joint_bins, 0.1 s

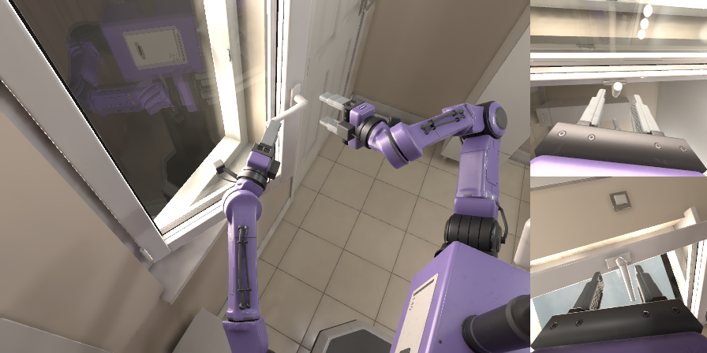R joints 150 70 70 132 18 111 133, 488 -316 1345, 88 -39 -26, -21 15 -97, 56. L joints 84 5 115 67 -35 -29 -151, 584 -215 1312, 16 -98 13, -20 10 98, 46. Torso joints 782. Camera 327 265 1901, 29 -49 -82, -87 -49 -1

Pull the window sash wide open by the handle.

131 139 129 128 130 125 118 152 130 121 129 119 129 126 126 109 128
